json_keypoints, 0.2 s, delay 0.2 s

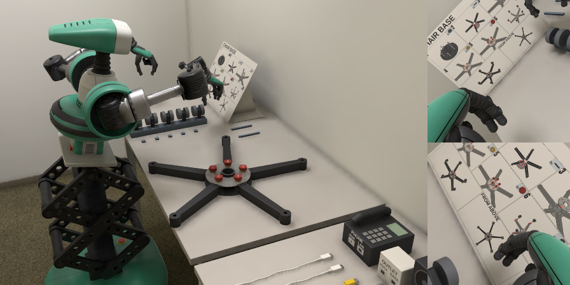R 564 146 120, -1 0 -100, 87 49 0, 66, tips 15 6 124, 24 87 125, 6 88 125, -10 40 66, -22 39 59. L 354 462 183, 0 1 -100, -97 25 0, 38, tips 15 -20 124, 24 -74 126, 6 -73 126, -10 -40 66, -22 -39 60. Base. Camera -142 -1744 954, 31 83 -46, 93 -37 -3
{"right": {"points": [564.7, 146.0, 239.9, 526.5, 125.1, 120.0, 601.5, 167.7, 119.7], "thumb": [14.8, 6.2, 124.4], "index": [23.8, 87.3, 125.5], "middle": [5.9, 87.6, 125.4], "ring": [-10.1, 40.4, 66.1], "little": [-21.6, 39.1, 59.4]}, "left": {"points": [353.2, 461.4, 302.8, 325.6, 469.6, 182.8, 382.0, 455.0, 182.9], "thumb": [15.3, -20.1, 124.4], "index": [23.9, -73.7, 125.8], "middle": [5.8, -73.1, 125.7], "ring": [-10.0, -39.9, 65.7], "little": [-21.5, -38.8, 60.0]}, "base": [0.0, 0.0, 0.000]}

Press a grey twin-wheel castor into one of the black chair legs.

{"right": {"points": [551.8, 174.3, 241.1, 531.9, 137.6, 120.6, 572.0, 213.7, 121.5], "thumb": [14.9, 6.2, 124.4], "index": [23.8, 86.9, 125.4], "middle": [5.9, 87.8, 125.4], "ring": [-10.2, 40.6, 66.3], "little": [-21.0, 38.9, 59.4]}, "left": {"points": [353.2, 461.2, 303.0, 325.6, 469.5, 182.9, 381.8, 454.8, 183.0], "thumb": [15.9, -19.5, 124.4], "index": [23.9, -73.3, 125.8], "ring": [-10.1, -40.0, 65.7], "little": [-21.2, -38.7, 60.0]}, "base": [0.0, 0.2, 0.000]}
